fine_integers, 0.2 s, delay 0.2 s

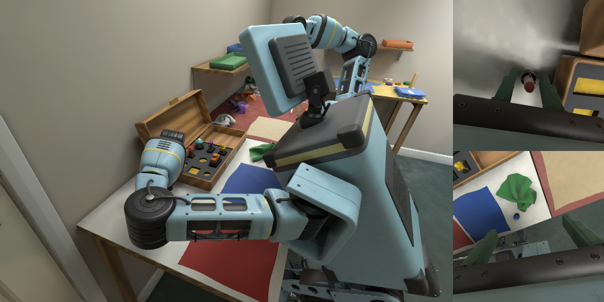R 347 -257 1111, 0 0 -100, 0 -100 0, 110. L 569 225 803, 20 2 -98, 9 -100 0, 39. Base. Camera 60 650 1374, 44 -71 -55, -84 -54 3
34676,-25735,111065,31413,2,21,11000,56932,22452,80304,-31103,-1457,-3207,3910,0,0,0

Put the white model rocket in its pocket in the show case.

34677,-25738,111062,31413,2,19,11000,56932,22464,80321,-31102,-1457,-3208,1810,1,4,0
